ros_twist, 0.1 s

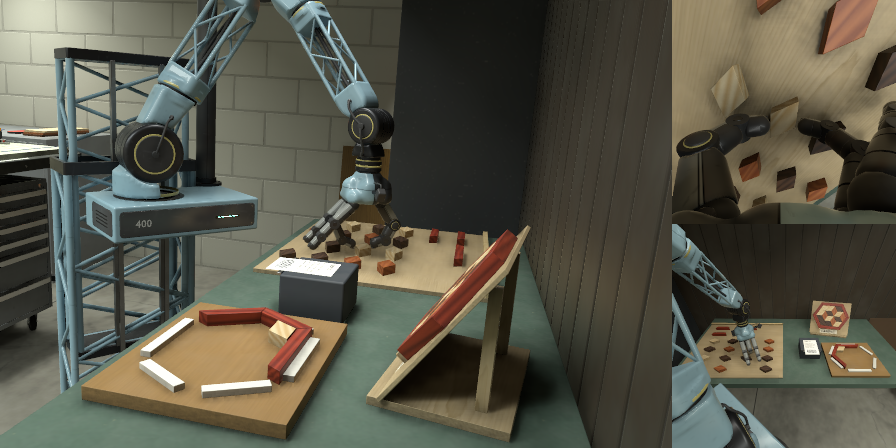R 417 371 28, 0 0 -100, -43 -90 0, 34, tips 0 -30 158, 30 124 157, 0 27 160, -30 125 157. Base. Camera 1388 -509 361, -76 62 -21, 62 78 6

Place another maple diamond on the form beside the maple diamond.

twist: {linear: {x: 0.000, y: 0.000, z: 0.000}, angular: {x: 0.00, y: 0.00, z: 0.00}}
gripper: {position: 0.025}
thumb: {thumb_x: 0.000, thumb_y: 0.010, thumb_z: 0.000}
index: {index_x: 0.000, index_y: 0.000, index_z: 0.000}
middle: {middle_x: 0.000, middle_y: -0.010, middle_z: 0.000}
ring: {ring_x: 0.000, ring_y: 0.000, ring_z: 0.000}
cmd_vel: {linear: {x: 0.000, y: 0.000}, angular: {z: 0.00}}
